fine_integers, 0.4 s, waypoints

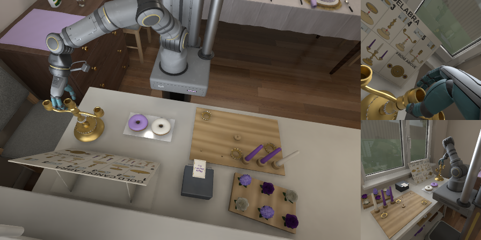R 416 -354 1003, -1 -1 -100, 97 -23 0, 39, tips 13 14 105, 18 65 105, 4 65 106. Base. Camera 775 108 1597, -52 -3 -86, -15 99 5
41596,-35403,100347,24657,19422,-147,3892,1298,1354,10459,1791,6498,10536,389,6513,10560,0,0,0

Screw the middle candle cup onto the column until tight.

41386,-35562,100281,14512,27869,-21,3883,1277,1333,10457,1787,6456,10536,391,6514,10556,-11,6,-1
